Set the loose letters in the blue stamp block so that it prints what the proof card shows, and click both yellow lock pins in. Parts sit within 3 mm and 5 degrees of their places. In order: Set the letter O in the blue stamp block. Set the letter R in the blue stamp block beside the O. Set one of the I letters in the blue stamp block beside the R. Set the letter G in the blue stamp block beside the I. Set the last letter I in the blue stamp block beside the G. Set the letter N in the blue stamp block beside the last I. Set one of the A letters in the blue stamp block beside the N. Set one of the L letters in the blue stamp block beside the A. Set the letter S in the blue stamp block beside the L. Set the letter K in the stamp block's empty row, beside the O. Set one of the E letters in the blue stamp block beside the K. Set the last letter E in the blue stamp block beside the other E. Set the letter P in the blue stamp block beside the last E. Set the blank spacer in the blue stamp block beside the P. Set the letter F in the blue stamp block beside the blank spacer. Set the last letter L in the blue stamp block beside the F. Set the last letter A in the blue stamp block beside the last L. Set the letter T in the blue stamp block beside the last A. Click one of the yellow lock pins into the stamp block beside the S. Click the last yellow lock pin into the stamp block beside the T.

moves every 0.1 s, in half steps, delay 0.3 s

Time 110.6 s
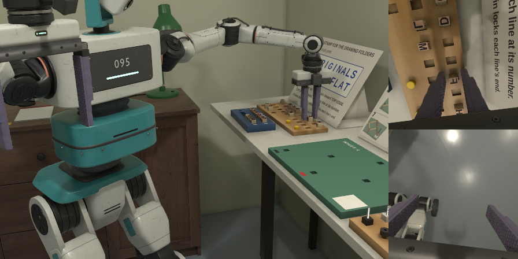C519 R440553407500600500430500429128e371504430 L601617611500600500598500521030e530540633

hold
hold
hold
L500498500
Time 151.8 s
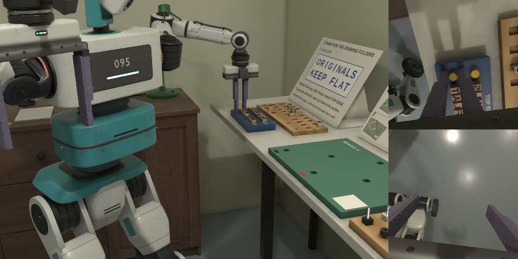C519 R440553407500600500430500429128e371504430 L542616641500600500598500519030e469534652

L505448490500500500540
L516442471500500500540
L527442452500500500540
L530440442500500500540
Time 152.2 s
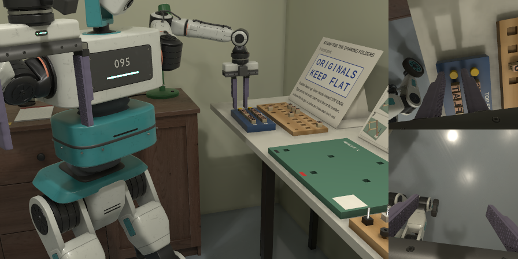C519 R440553407500600500430500429128e371504430 L542612641500600500598500519030e468532651

L528442444500500500537
L525452454e540492497
L516470469
L507488485
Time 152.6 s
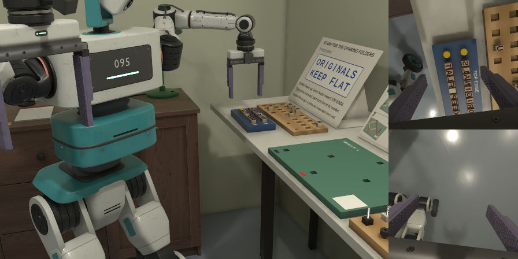C519 R440553407500600500430500429128e371504430 L547599632500600500598499519110e474528651

hold
hold
hold
hold
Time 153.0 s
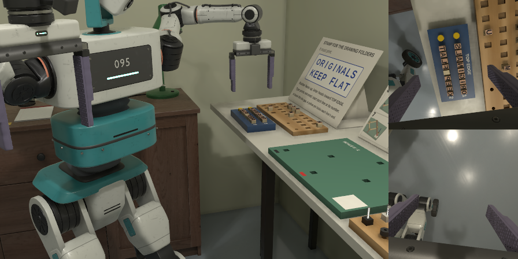C519 R440553407500600500430500429128e371504430 L551591625500600500598500519128e480526650

hold
L500500502
hold
hold
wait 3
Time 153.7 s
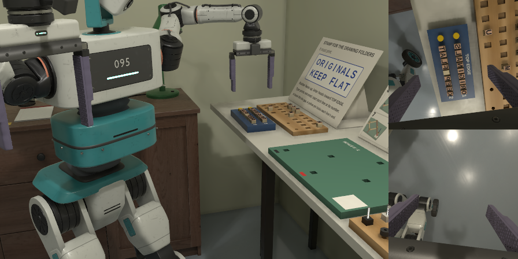C519 R440553407500600500430500429128e371504430 L551591625500600500598500519128e480526650

hold
hold
hold
hold
